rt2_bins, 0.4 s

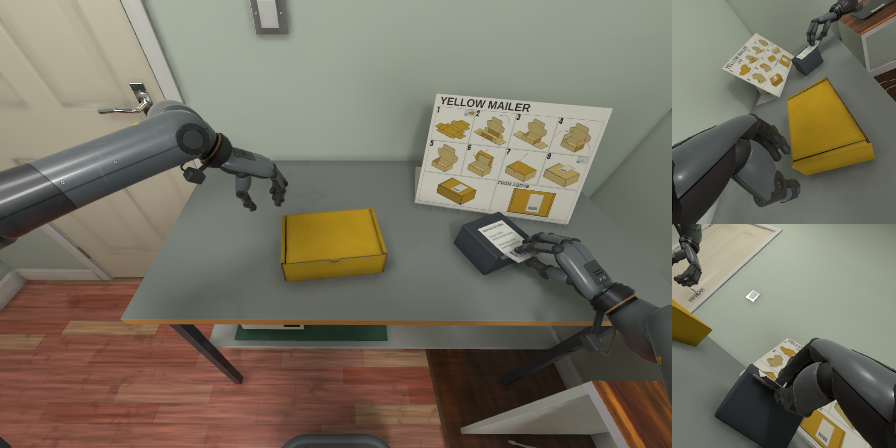R 481 -411 83, 71 31 -63, 58 24 78, 0, tips 17 41 122, 24 56 125, 6 57 124, -13 55 121. L 575 159 150, 1 1 -100, -43 90 1, 38, tips 17 -20 124, 26 -74 125, 6 -74 124, -15 -74 121. Base. Head 0 47. Camera 132 1 554, 68 0 -73, 0 -100 0

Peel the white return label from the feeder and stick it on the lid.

0 126 126 131 128 128 128 255 129 129 128 128 127 128 128 127 128 128 128 128 128 128 128 128 128 128 154 128 128 128 128 128 128 128 128 128 128 128 128 128 128 128 128 128
